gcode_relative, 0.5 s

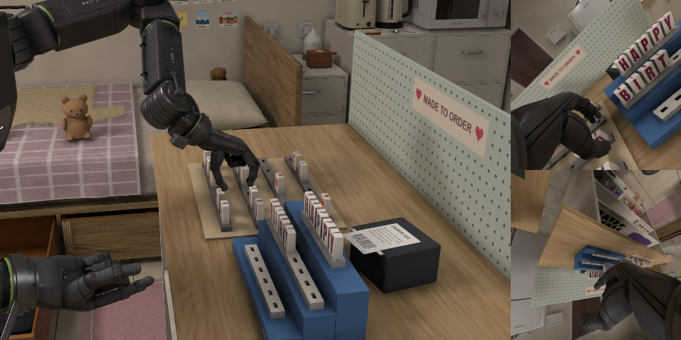R 453 -297 225, 94 23 25, 2 71 -71, 29, tips 12 11 104, 12 68 105, 5 37 62, -9 34 56, -18 33 50. L 500 213 124, 18 4 -98, -94 -28 -18, 36, tips 12 -15 104, 20 -64 105, 5 -64 105, -9 -34 56, -18 -33 50. Base. Camera 650 -930 627, -9 92 -38, 99 10 1

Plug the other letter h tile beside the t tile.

T1 G91 G1 X-0.2 Y0.9 Z0.2 A0.0 B0.0 C0.0 S29.1
T2 G91 G1 X-18.7 Y27.5 Z-38.0 A0.5 B-0.5 C-0.6 S36.5
